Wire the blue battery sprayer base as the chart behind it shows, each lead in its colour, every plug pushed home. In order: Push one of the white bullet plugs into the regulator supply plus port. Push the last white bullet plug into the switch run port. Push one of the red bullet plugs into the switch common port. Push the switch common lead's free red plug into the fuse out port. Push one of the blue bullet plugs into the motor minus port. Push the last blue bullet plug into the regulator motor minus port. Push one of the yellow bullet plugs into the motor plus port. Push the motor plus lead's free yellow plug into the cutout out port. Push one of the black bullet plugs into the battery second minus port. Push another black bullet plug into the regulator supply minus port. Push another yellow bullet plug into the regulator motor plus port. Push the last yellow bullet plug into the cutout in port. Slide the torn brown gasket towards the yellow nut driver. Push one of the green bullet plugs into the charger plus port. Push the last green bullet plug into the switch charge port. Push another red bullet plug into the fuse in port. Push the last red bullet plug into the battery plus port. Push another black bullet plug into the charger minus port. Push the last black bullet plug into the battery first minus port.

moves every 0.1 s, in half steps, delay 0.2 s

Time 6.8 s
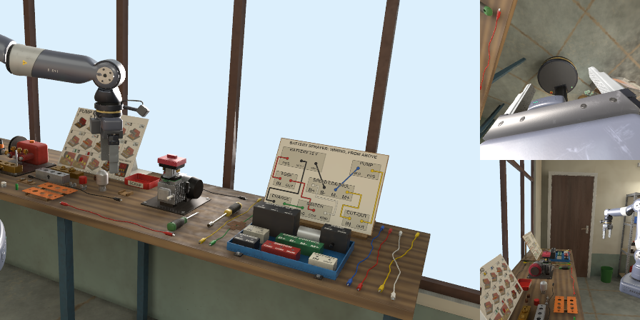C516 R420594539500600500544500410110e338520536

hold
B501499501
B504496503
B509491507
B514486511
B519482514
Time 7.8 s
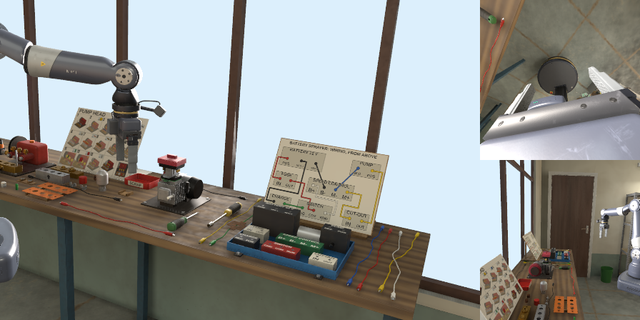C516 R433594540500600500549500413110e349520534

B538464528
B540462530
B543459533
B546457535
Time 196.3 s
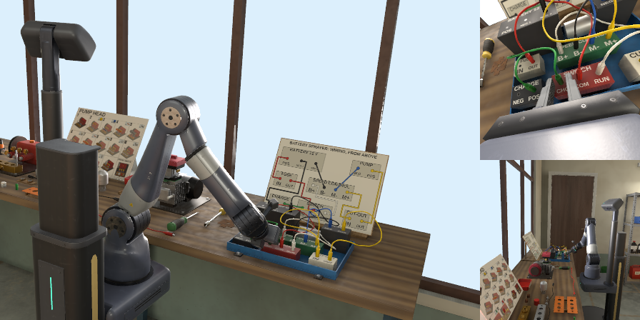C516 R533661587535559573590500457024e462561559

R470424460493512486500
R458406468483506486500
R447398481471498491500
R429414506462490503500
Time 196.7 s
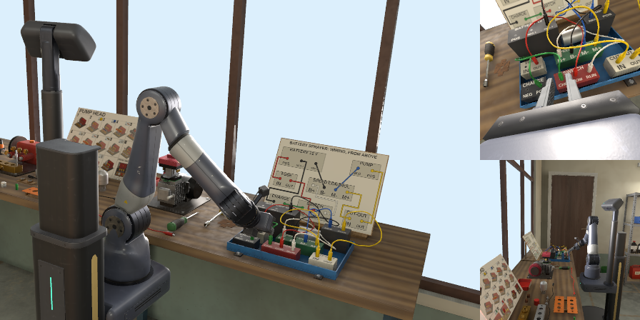C516 R528648580545559567587491451024e448556561

R415444529456486514500
R405474547450482521500
R402500557449478523500
R404518558452472520500
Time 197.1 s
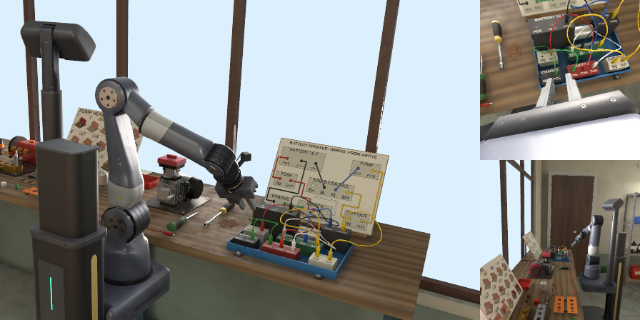C516 R511632583537579549591481463024e418553572

R404528558451468515500
R406536558454464512500
R409540555455460506500
R414540550459456501500
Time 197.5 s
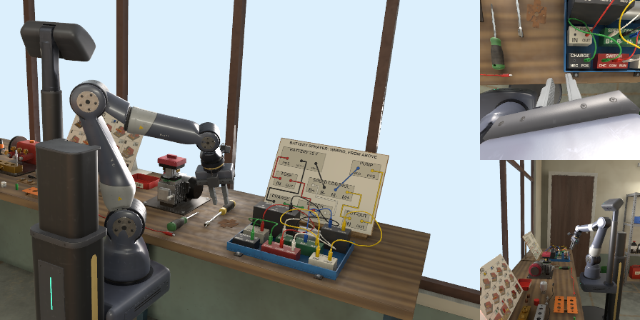C516 R490636595519596522598483489024e401556567

R419538547462452497500
R420538543463448491500
R423540539466446488500
R426540536469442484500
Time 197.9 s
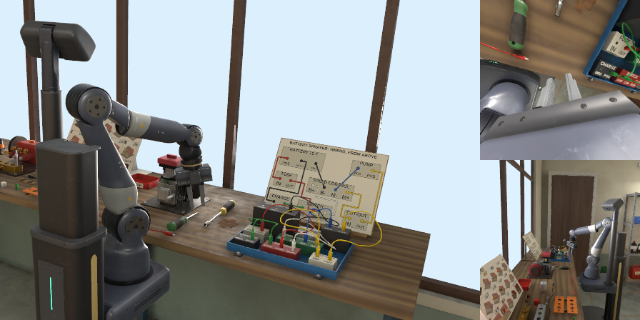C516 R472644605518598497595484528024e404557553

R429538531470440481500
R430538527471438477500
R433540521469436474500
R437542516470436472500
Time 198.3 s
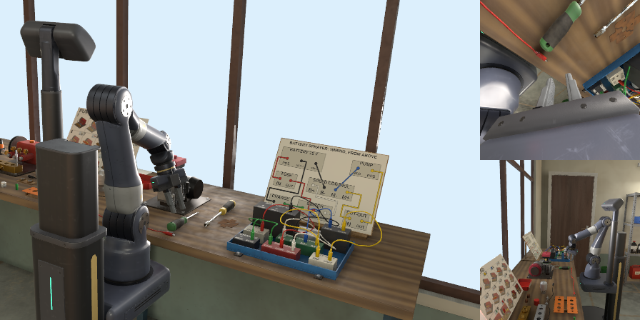C516 R454653612540590485566483573024e422555551

R451544509468442472500
R469542501469456474500
R485536494476474482500
R497524493484492490500
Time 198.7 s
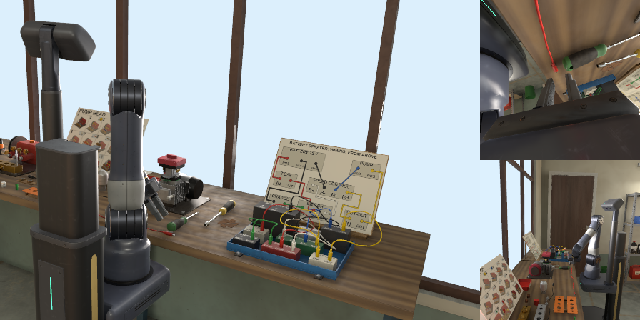C516 R445661615563577488530491595024e426553566

R503512495491498496500
R502504499
hold
hold
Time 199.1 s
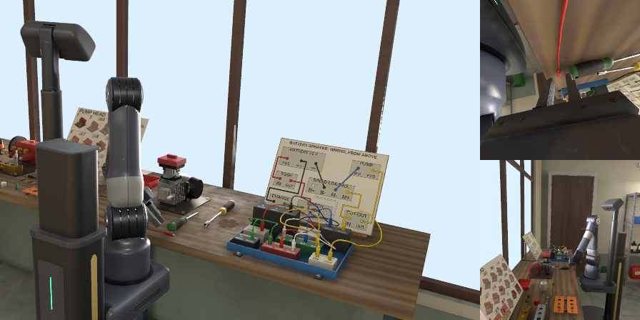C516 R444665614569571485522499598024e421553580

R501500494498498501500
R502500490498496501493
hold
hold
hold
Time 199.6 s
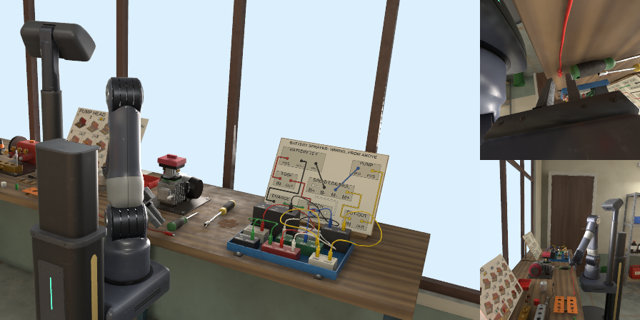C516 R444665613569571485521500598022e421553579

R502500499
R513508497
R524514495
R526516494
R526514494
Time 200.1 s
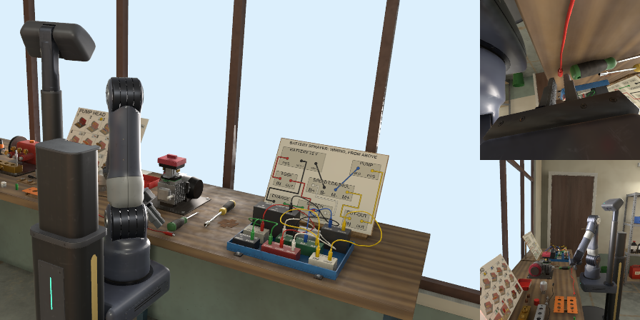C516 R445666612569571485520500598017e421553579

R519512496
R513510497
R507508497
R502508499
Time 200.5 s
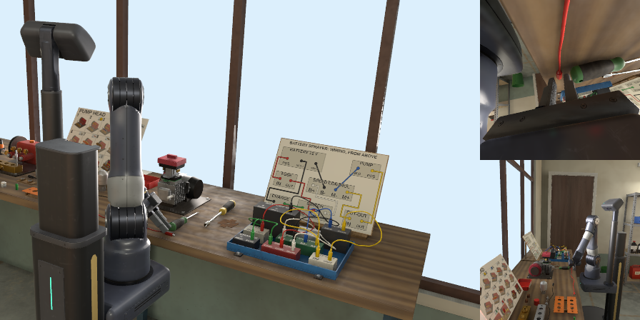C516 R450669611569571485521500598017e421554582

R500508500
R500508500
R500508500
R500508500
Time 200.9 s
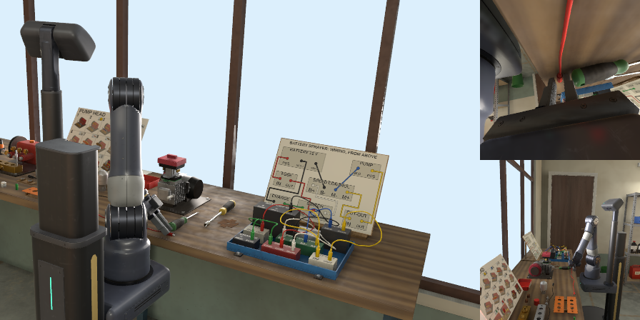C516 R451671611569571485520500598017e421554584

hold
R502508500502500500482
hold
hold
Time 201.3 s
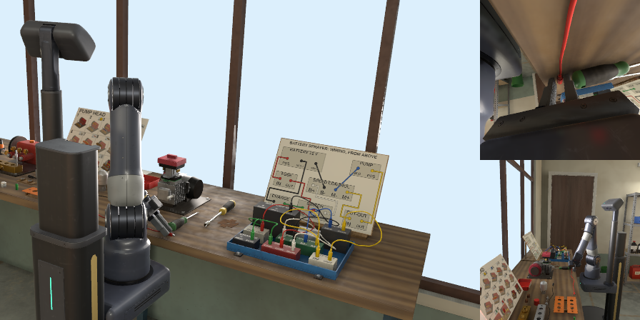C516 R451672611569570485520500598017e420554586

R503508505501498502500
hold
hold
R501498502507500504500
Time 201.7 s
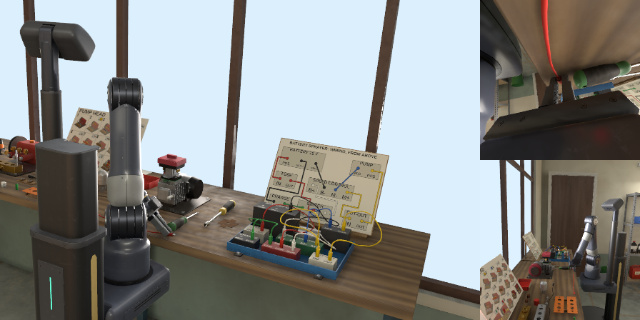C516 R451672611570570485520501598010e420554586

R502484500515502508500
R503462495528506511500
R503444495543512516500
R515432508550528522500
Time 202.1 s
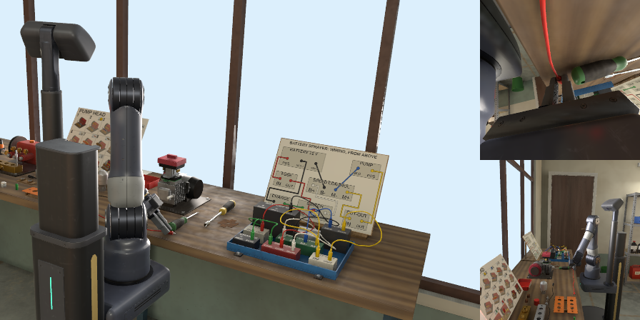C516 R451669611567574490522494597010e422553580

R529426523549544526500
R544424539543552527500
R553426547535552527500
R563428548532546530500
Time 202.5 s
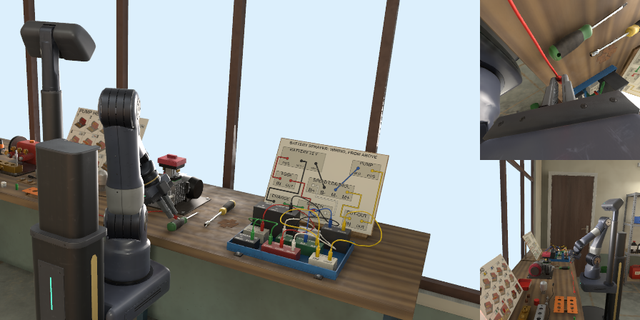C516 R455655614552585504548466581010e426557544

R570428543534540531500
R576428536539534528500
R581428529542530524500
R588428521545524519500
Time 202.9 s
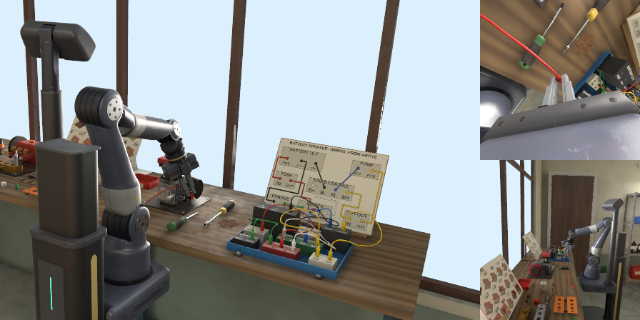C516 R468638624533593513579465550010e413557545

R592430511544520514500
R596440502545518509500
R601452491544518504500
R602482477542520506500
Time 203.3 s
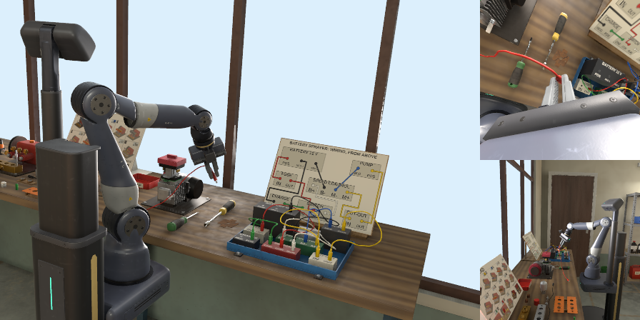C516 R487623628524589539591465523010e407556555

R599514464538520511500
R586550459533522516500
R570578457528522519500
R547598466521518523500
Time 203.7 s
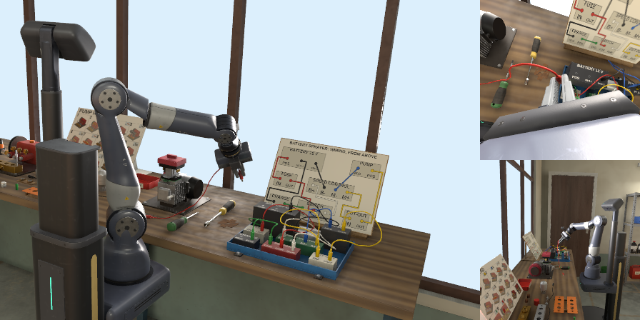C516 R509622622526575561595469499010e414553567

R530606476516514526500
R515602487510508527500
R505584495503504523500
R498560500500502518500
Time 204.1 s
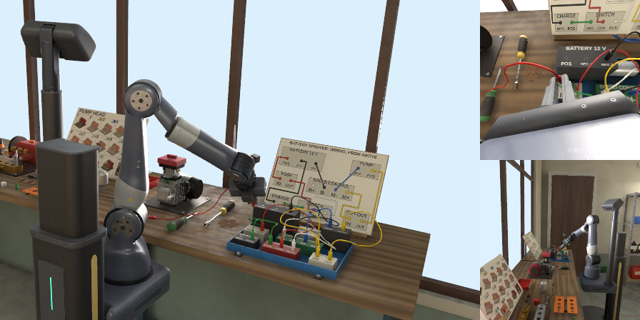C516 R519643616520570569598489483010e436553571

R498536501500500510500
R498518500
R498504500500500502500
hold
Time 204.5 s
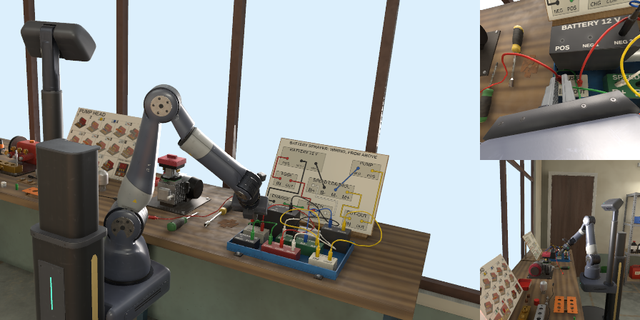C516 R519655616513571569598500482010e449556571

hold
hold
R504502501
R506506501
R506510501
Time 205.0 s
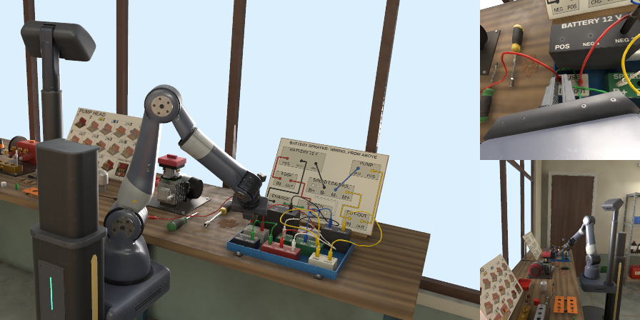C516 R519655616512571569598500482010e450556571

R502512500
R496508499
R493502496
R495500497
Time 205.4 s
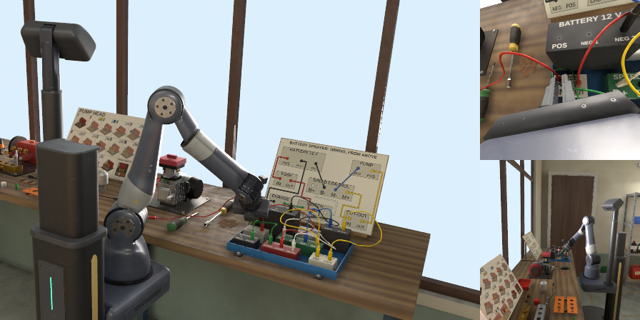C516 R520657616512571569598500482010e452557572

R496502499
R498504500
R500506500
R500506500
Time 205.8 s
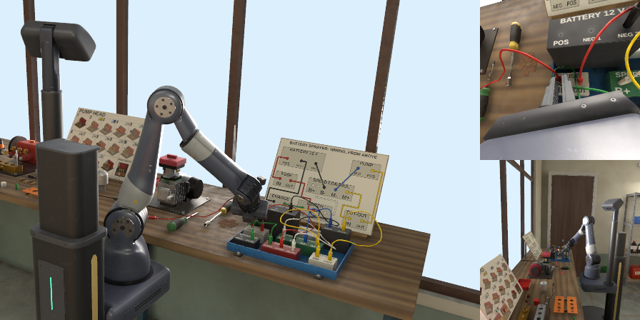C516 R519658616512571569598500482010e452557572

hold
hold
R500512500
R500520500
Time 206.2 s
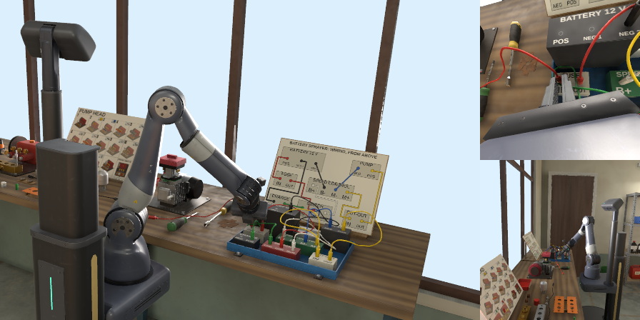C516 R519658616513571569598500482010e452557571

R500524500
R498526500
R498520500
hold
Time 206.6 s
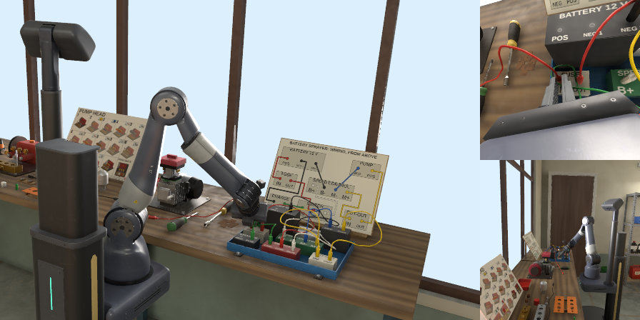C516 R519660615513570570598500482011e454557571

R498512500
R498506500
hold
hold
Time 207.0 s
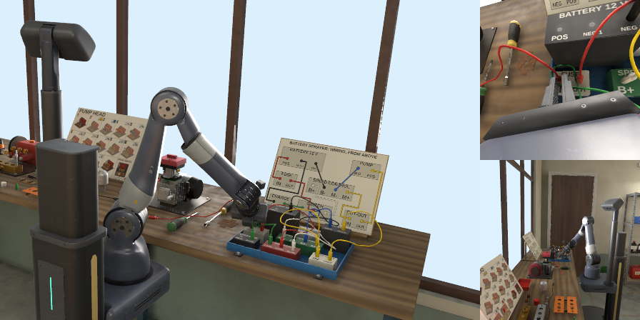C516 R519660615513570570598500482010e454558571

R500500500500500500500
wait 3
R500500500500500500514
hold
hold
